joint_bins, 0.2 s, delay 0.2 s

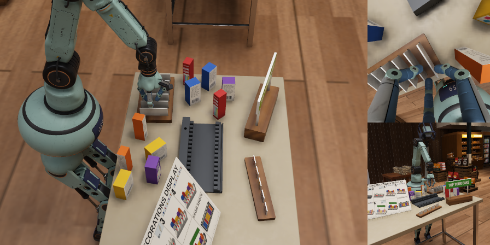R joints -3 4 139 -1 30 152, 292 18 104, 0 0 -100, -84 -54 0, 28, tips 0 -22 147, 19 11 146, -19 11 147. Torso joints 281. Base. Camera 537 -1206 1389, -7 65 -75, 100 7 -2

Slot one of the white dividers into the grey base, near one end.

130 138 129 134 117 121 50 128 128 128 128 128 128 128 128 128 128 128 128 128
